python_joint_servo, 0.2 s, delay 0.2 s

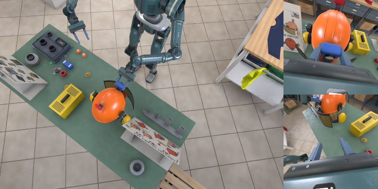R joints 94 57 -98 84 -45 48 -56, 576 -208 323, 33 73 -60, 91 -42 -1, 58. L joints 57 32 -52 84 -157 60 45, 694 201 274, 84 -2 -54, -2 -100 1, 53. Torso joints 462. Base. Camera 1084 574 1466, -33 -17 -93, -57 82 5
right.servo_j([1.639, 0.995, -1.706, 1.472, -0.786, 0.841, -0.979])
right.gripper.move(0.058)
left.servo_j([1.000, 0.555, -0.909, 1.474, -2.741, 1.043, 0.781])
left.gripper.move(0.053)
torso.move(0.462)
base.move(0.000, 0.000, 0.000)

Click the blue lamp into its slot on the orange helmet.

right.servo_j([1.643, 0.997, -1.706, 1.475, -0.787, 0.843, -0.975])
left.servo_j([1.026, 0.552, -0.907, 1.474, -2.699, 1.084, 0.759])
left.gripper.move(0.043)
torso.move(0.461)
